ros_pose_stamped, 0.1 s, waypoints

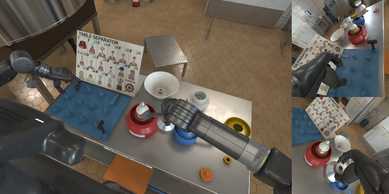R 419 -133 212, 0 0 -100, 90 43 0, 33, tips 14 23 124, 24 70 125, 6 72 126, -10 43 56, -22 42 51. L 397 332 195, 1 0 -100, -71 70 0, 42, tips 15 -18 125, 23 -75 126, 6 -75 125, -10 -40 66, -22 -39 59. Base. Camera 62 -188 810, 56 23 -79, 39 -92 1
right_pose: {position: {x: 0.4192, y: -0.1329, z: 0.2121}, orientation: {x: 0.535, y: 0.845, z: -0.001, w: 0.001}}
right_gripper: {position: 0.0326}
right_thumb: {thumb_x: 0.0143, thumb_y: 0.0235, thumb_z: 0.1241}
right_index: {index_x: 0.0239, index_y: 0.0698, index_z: 0.1253}
right_middle: {middle_x: 0.0061, middle_y: 0.0724, middle_z: 0.1257}
right_ring: {ring_x: -0.0099, ring_y: 0.0426, ring_z: 0.0561}
right_little: {little_x: -0.0219, little_y: 0.0419, little_z: 0.0507}
left_pose: {position: {x: 0.3975, y: 0.3318, z: 0.1945}, orientation: {x: -0.384, y: 0.923, z: 0.000, w: 0.003}}
left_gripper: {position: 0.0423}
left_thumb: {thumb_x: 0.0147, thumb_y: -0.0179, thumb_z: 0.1247}
left_index: {index_x: 0.0235, index_y: -0.0752, index_z: 0.1256}
left_middle: {middle_x: 0.0061, middle_y: -0.0752, middle_z: 0.1252}
left_ring: {ring_x: -0.0101, ring_y: -0.0404, ring_z: 0.0657}
left_little: {little_x: -0.0216, little_y: -0.0394, little_z: 0.0592}
base: {forward: 0.0000, left: 0.0000, turn_left: 0.000}

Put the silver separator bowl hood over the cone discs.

right_pose: {position: {x: 0.4366, y: -0.0929, z: 0.2484}, orientation: {x: 0.537, y: 0.844, z: 0.000, w: 0.002}}
right_gripper: {position: 0.0187}
right_thumb: {thumb_x: 0.0148, thumb_y: 0.0374, thumb_z: 0.1211}
right_index: {index_x: 0.0229, index_y: 0.0642, index_z: 0.1242}
right_middle: {middle_x: 0.0060, middle_y: 0.0636, middle_z: 0.1233}
right_ring: {ring_x: -0.0101, ring_y: 0.0421, ring_z: 0.0558}
right_little: {little_x: -0.0215, little_y: 0.0419, little_z: 0.0506}
left_pose: {position: {x: 0.3967, y: 0.3315, z: 0.1948}, orientation: {x: -0.384, y: 0.923, z: 0.000, w: 0.004}}
left_thumb: {thumb_x: 0.0148, thumb_y: -0.0179, thumb_z: 0.1239}
left_index: {index_x: 0.0235, index_y: -0.0749, index_z: 0.1255}
left_middle: {middle_x: 0.0060, middle_y: -0.0752, middle_z: 0.1251}
left_ring: {ring_x: -0.0102, ring_y: -0.0413, ring_z: 0.0658}
left_little: {little_x: -0.0208, little_y: -0.0394, little_z: 0.0587}
base: {forward: 0.0002, left: 0.0008, turn_left: 0.000}
